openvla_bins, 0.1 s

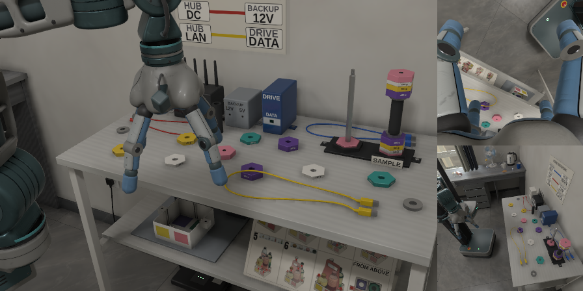R -68 18 717, 7 88 47, -74 -27 62, 160, tips 0 -93 158, 93 0 158, 0 93 158, -93 0 158. Base. Camera 1442, -7 -88 -47

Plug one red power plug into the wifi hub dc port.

128 128 128 128 128 128 255 128 128 128 128 128 128 128 128 128 128 128 128 130 128 129
